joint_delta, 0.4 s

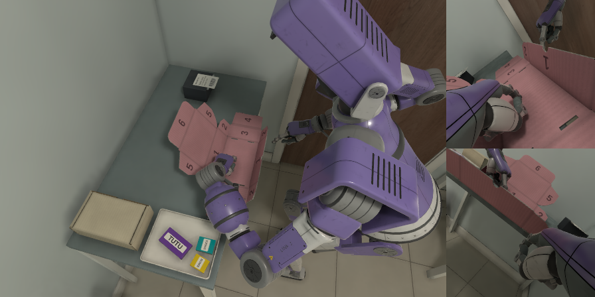R joints -41 29 4 135 -11 -14 31, 198 -229 712, 22 5 -97, 96 18 23, 0, tips 33 78 94, 29 110 121, 5 40 64, -10 38 59. L joints 49 27 -42 104 65 -69 -48, 394 5 733, 0 -10 -99, -2 99 -10, 0, tips 33 -78 95, 29 -110 121, 6 -40 64, -10 -37 58. Torso joints 390. Base. Camera 236 501 1670, 18 -53 -83, -95 -32 -1

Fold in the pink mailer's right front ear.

R429717651501664383617500t500500500i499501500m500500500r500500501 L504501485496469486510500t500500500i497532505m500500500r500500500 T499 B500500500
